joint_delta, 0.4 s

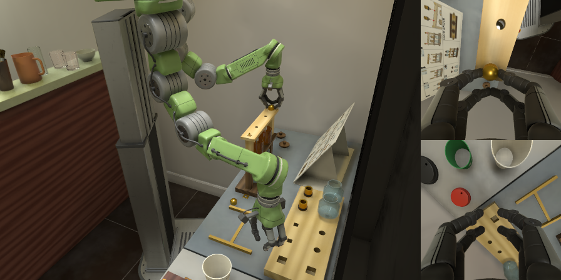R joints 46 -5 39 62 140 118 -25, 369 -502 153, 0 0 -100, -48 88 0, 24, tips 19 -20 146, 18 20 147, -18 20 146, -18 -20 147. L joints -5 -14 50 80 109 156 100, 463 184 272, 2 7 -100, -96 27 0, 21, tips 18 17 146, 18 -20 146, -18 -5 141, -18 5 141. Torso joints 843. Base. Camera 277 -1140 878, -7 86 -51, 100 4 -6

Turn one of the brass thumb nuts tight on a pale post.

Ri500500500m500500500r500500500 L501500501496524475433485t500467480i500547469m500531478r500469479 B500500500
